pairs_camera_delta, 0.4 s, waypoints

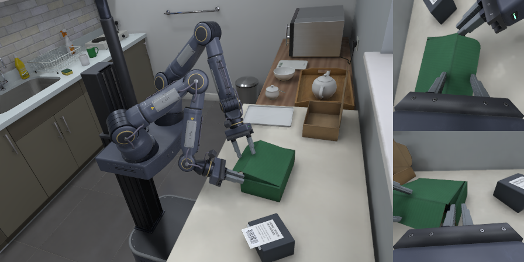R 176 190 1143, 95 30 4, -15 58 -80, 14. L 214 96 1241, 32 95 -3, -77 27 58, 58. Base. Camera 899, -14 -82 -55

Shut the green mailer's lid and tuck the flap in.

R: position x=+2 y=+5 z=+4 rotation rx=-0.1 ry=-0.6 rz=+1.2 grip=+1 | L: position x=+0 y=-1 z=+4 rotation rx=+5.6 ry=-9.5 rz=+12.2 grip=+16 | base forward=+0 left=+0 turn_left=+0.0
